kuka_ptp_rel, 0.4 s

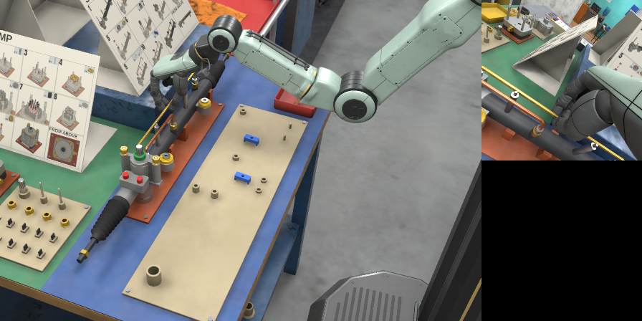R joints -3 25 90 -1 -75 7, 747 47 1039, 6 5 -100, 100 -6 6, 3, tips 19 45 148, 30 67 150, 8 67 149, -14 51 68. Torso joints 786. Camera 276 1249 2034, 16 -72 -68, -96 -26 5

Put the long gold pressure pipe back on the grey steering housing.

PTP_REL {A1 0.00, A2 -0.03, A3 -0.24, A4 0.00, A5 0.26, A6 0.00}
GRIP(3.2)
SET_thumb({thumb_x -0.3, thumb_y -10.3, thumb_z 3.0})
SET_index({index_x 0.7, index_y 4.7, index_z 1.9})
SET_middle({middle_x 0.7, middle_y 5.9, middle_z 1.5})
